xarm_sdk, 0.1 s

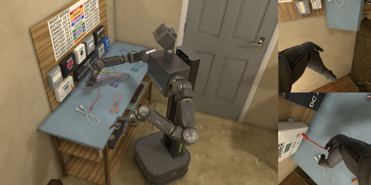R 517 -432 877, 80 56 -21, -3 -32 -95, 9, tips 14 24 90, 15 55 91, 5 37 62, -8 34 55, -18 33 50. L 520 238 1011, 71 41 -57, -50 87 0, 61, tips 13 11 103, 13 -89 104, 5 -37 62, -9 -33 56, -18 -33 51. Base. Camera 862 1162 2120, -36 -68 -64, -90 44 3
right.set_servo_cartesian([517.2, -432.4, 876.9, -102.6, -14.0, -52.2])
right.set_gripper_position(99)
right.move_thumb(14.4, 23.9, 90.0)
right.move_index(14.7, 55.0, 90.9)
right.move_middle(5.3, 36.8, 61.6)
right.move_ring(-8.3, 34.0, 55.3)
right.move_little(-17.7, 33.2, 49.5)
left.set_servo_cartesian([520.1, 238.3, 1011.0, 179.8, 55.0, -150.2])
left.set_gripper_position(641)
left.move_thumb(12.7, 10.6, 103.2)
left.move_index(12.9, -88.9, 103.9)
left.move_middle(5.3, -36.7, 62.4)
left.move_ring(-8.6, -33.4, 55.8)
left.move_little(-18.1, -33.0, 50.6)
base.move(0.0, 0.0, 0.0)

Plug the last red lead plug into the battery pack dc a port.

right.set_servo_cartesian([505.6, -396.7, 903.7, -110.6, -27.5, -34.8])
right.set_gripper_position(56)
right.move_thumb(15.4, 27.9, 88.0)
right.move_index(15.7, 50.0, 88.9)
right.move_middle(5.3, 35.8, 61.6)
right.move_ring(-8.3, 33.6, 54.8)
right.move_little(-17.7, 32.2, 49.5)
left.set_servo_cartesian([520.3, 238.5, 1010.8, 179.8, 54.9, -150.2])
left.move_thumb(12.6, 10.3, 103.3)
left.move_index(13.4, -89.1, 104.2)
left.move_middle(4.9, -36.4, 63.1)
left.move_ring(-8.6, -33.4, 55.6)
left.move_little(-17.6, -32.6, 51.4)
base.move(0.1, 0.2, 0.0)
